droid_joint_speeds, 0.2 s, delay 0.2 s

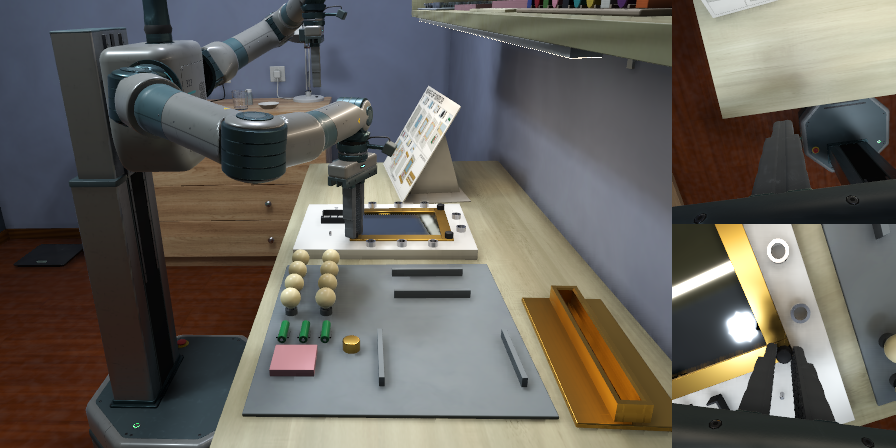R joints 82 49 -87 119 84 -90 -80, 523 -236 46, 0 0 -100, -51 -86 0, 18. L joints 120 67 -86 128 -61 106 -114, 402 339 301, 0 0 -100, 0 -100 0, 0. Torso joints 636. Base. Camera 557 -1406 512, -6 93 -36, 100 5 -3

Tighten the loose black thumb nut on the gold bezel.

[-0.02, 0.01, 0.04, -0.01, 0.03, -0.01, 2.10, 0.91, 0.01, -0.01, 0.00, -0.01, 0.01, 0.01, 0.00, 1.00, -0.006, 0.000, 0.000, 0.00]
